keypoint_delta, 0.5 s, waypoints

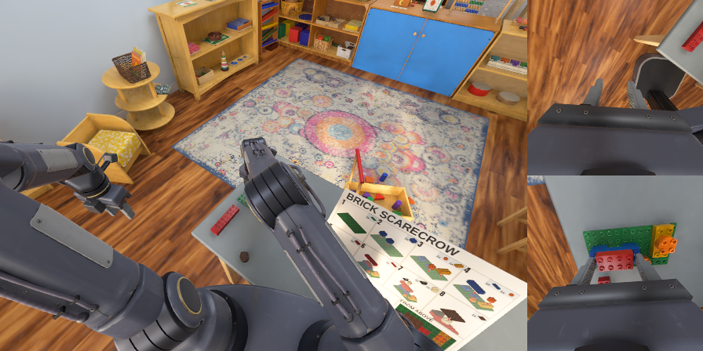R -27 704 482, 0 100 1, 79 0 -61, 74. L -414 581 321, 0 100 0, 98 0 -19, 45. Base. Camera 768, 0 78 62, 100 0 0

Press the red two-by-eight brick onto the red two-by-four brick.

R453477463521501484477501518 L500500500500500500500500500 B500500500
